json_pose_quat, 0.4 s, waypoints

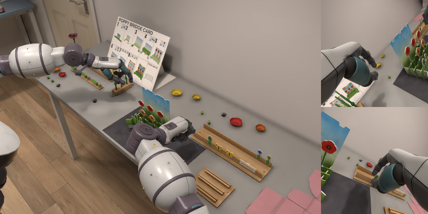R 784 72 95, 45 4 -89, 89 8 45, 0, tips 24 60 149, 30 93 155, 9 55 93. L 720 492 151, 36 -14 -92, -86 33 -38, 0, tips 24 -60 149, 30 -96 155, 8 -54 93. Base. Camera 322 -577 922, 37 67 -64, 85 -52 -4
{"right": {"position": [0.784, 0.072, 0.095], "rotation": [0.157, 0.657, 0.717, 0.171], "gripper": 0.000, "thumb": [0.024, 0.060, 0.149], "index": [0.030, 0.093, 0.155], "middle": [0.009, 0.055, 0.093]}, "left": {"position": [0.720, 0.492, 0.151], "rotation": [0.111, -0.554, 0.809, -0.159], "gripper": 0.000, "thumb": [0.024, -0.060, 0.149], "index": [0.030, -0.096, 0.155], "middle": [0.008, -0.054, 0.093]}, "base": [0.000, 0.000, 0.000]}

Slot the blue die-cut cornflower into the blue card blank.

{"right": {"position": [0.906, -0.039, 0.091], "rotation": [0.157, 0.657, 0.716, 0.174], "gripper": 0.001, "thumb": [0.024, 0.059, 0.149], "middle": [0.009, 0.054, 0.092]}, "left": {"position": [0.721, 0.492, 0.151]}}
